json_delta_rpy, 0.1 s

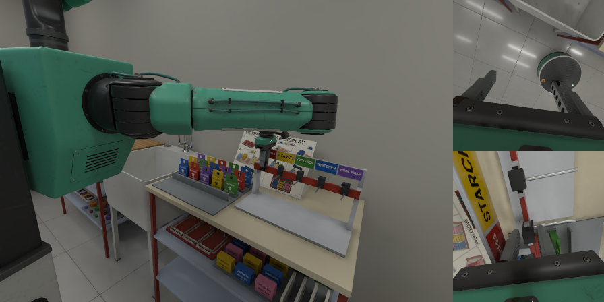R 597 -432 184, -1 -2 -100, -97 26 0, 30. L 401 502 376, 0 0 -100, 0 -100 0, 110. Base. Camera -276 -592 481, 89 35 -28, 38 -92 6

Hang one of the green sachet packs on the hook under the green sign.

{"right": {"position": {"x": 0.0, "y": 0.0, "z": 11.2}}}
